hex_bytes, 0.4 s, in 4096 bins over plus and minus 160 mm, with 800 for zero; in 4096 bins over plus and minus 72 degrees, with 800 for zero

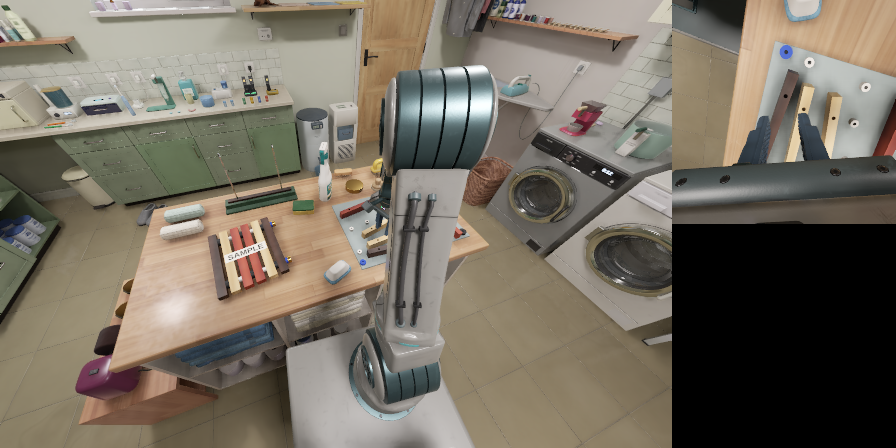R 156 560 485, 0 100 -1, -64 1 77, 30. Base. Head -14 48. Camera 725, 0 74 67, 100 0 0

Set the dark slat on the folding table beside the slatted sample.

44F668A1E7F880899EBA8800800800800800
